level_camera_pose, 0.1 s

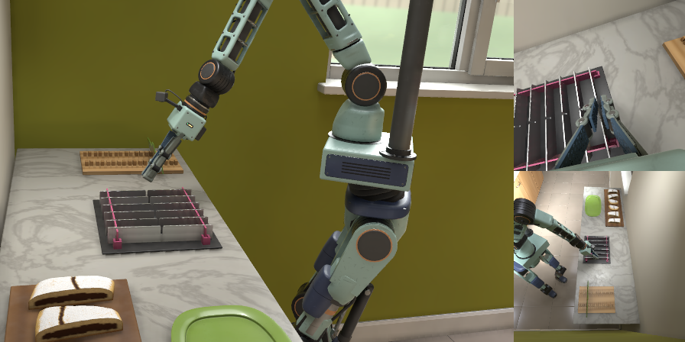R -219 482 1478, -51 85 -16, -28 1 96, 10. Camera 567, 2 30 95, 100 -8 0
R445620620449585484472501596010

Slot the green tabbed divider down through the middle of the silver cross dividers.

R444615628448584489483502599010
